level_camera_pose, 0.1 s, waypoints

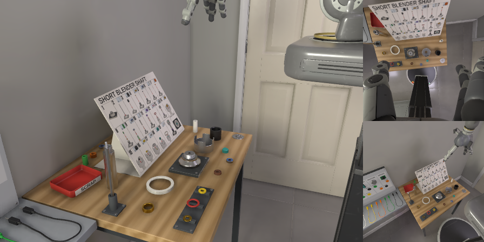R 61 42 1014, -18 98 11, 52 0 86, 152, tips 0 -93 176, 30 121 160, 0 90 178, -30 121 160. Base. Camera 1326, -1 38 93, 100 1 0
R515510503482598511552500586152t500500500i500500500m500500500r500500500 B500500500

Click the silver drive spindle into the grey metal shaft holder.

R515511503482598511551500586152i500504496r500504496 B512501579
